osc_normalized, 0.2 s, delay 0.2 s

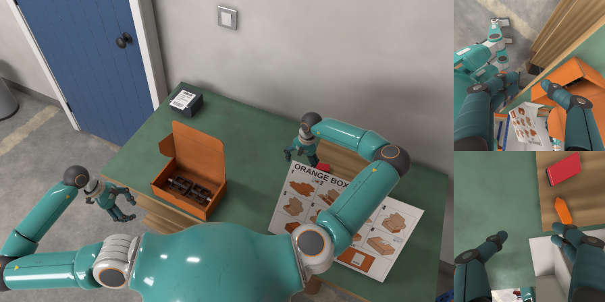R 520 -305 111, -1 0 -100, -53 -85 1, 72, tips 0 -45 145, 12 44 147, -12 44 147. L 304 307 131, 2 -50 -87, 100 0 2, 36, tips 0 27 146, 12 -26 146, -12 -26 146. Base. Camera -242 -19 1161, 62 0 -79, 1 -100 1

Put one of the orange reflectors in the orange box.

[-0.077, -0.164, -0.020, 0.002, -0.001, 0.244, -0.14, 0.000, 0.000, 0.000, 0.000, 0.000, 0.000, 0.000, 0.000, 0.000, 0.000, 0.000, 0.000, 0.000, 0.000, 0.000, 0.43, 0.000, 0.000, 0.000, 0.000, 0.000, 0.000, 0.000, 0.000, 0.000, 0.000, 0.000, 0.000]
